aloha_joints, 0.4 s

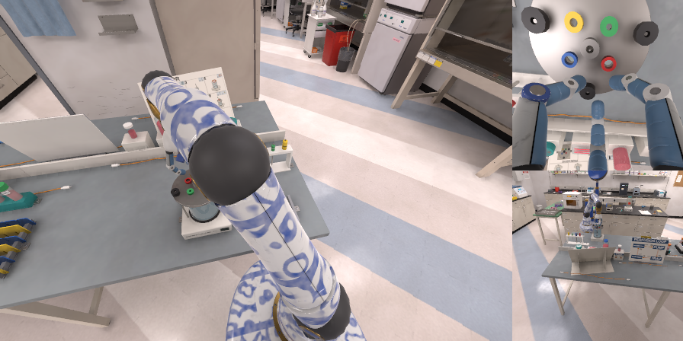R joints -51 27 -30 78 14 79 -46, 485 251 229, -1 -1 -100, 40 92 -1, 34, tips 0 -25 147, 21 12 146, -21 13 147. Torso joints 527. Base. Head -12 48. Camera 17 135 690, 66 -14 -74, -21 -98 0
[-0.892, 0.476, -0.530, 1.365, 0.236, 1.379, -0.795, 0.24, 0.000, -0.025, 0.147, 0.021, 0.012, 0.146, -0.021, 0.013, 0.147, 0.527, 0.000, 0.000, 0.000, -0.209, 0.837]

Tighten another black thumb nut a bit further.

[-0.779, 0.475, -0.411, 1.339, 0.187, 1.374, -1.500, 0.24, 0.000, -0.025, 0.147, 0.022, 0.012, 0.146, -0.021, 0.014, 0.147, 0.527, 0.000, 0.000, 0.000, -0.208, 0.837]
